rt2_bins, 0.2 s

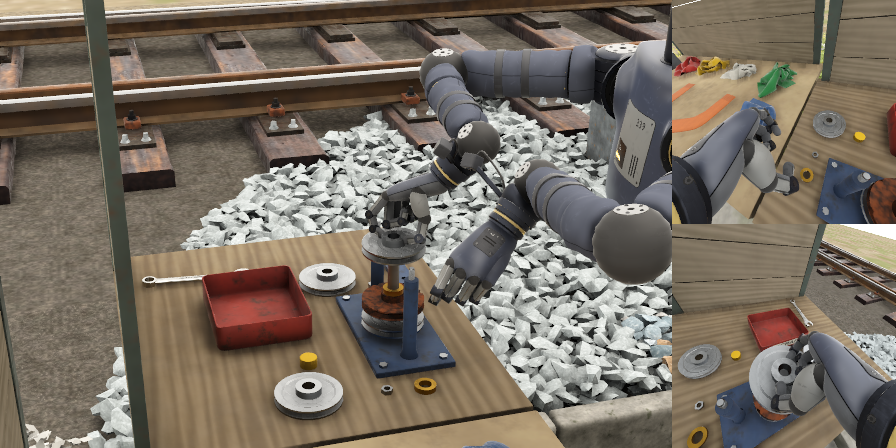R 514 -10 180, 24 36 -90, 83 -56 -1, 21, tips 16 23 108, 17 73 108, 6 45 62, -10 43 56, -22 42 51. L 463 192 188, 35 -26 -90, -59 -81 0, 29, tips 16 -16 107, 16 -77 108, 6 -43 74, -10 -40 66, -22 -39 60. Base. Camera 715 1505 929, -6 -90 -42, -100 7 -1

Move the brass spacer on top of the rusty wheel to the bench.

0 128 128 138 128 128 128 241 128 128 128 128 128 128 128 128 128 128 128 128 128 128 128 127 129 136 128 128 134 177 128 128 128 128 128 128 128 128 128 128 128 128 128 128 128 128 128 128
